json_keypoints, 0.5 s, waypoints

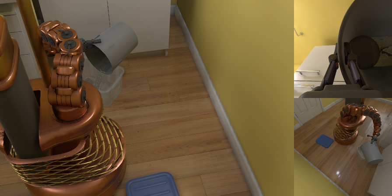R 220 553 448, 100 1 6, 6 6 -100, 5. Camera 222 -1070 1674, 12 67 -73, 98 -18 -1
{"arm": {"points": [100.1, 552.4, 440.3, 219.1, 552.6, 460.4, 220.7, 554.0, 435.7]}}

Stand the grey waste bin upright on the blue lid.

{"arm": {"points": [97.6, 550.0, 437.9, 216.3, 549.8, 458.0, 218.0, 551.3, 438.2]}}
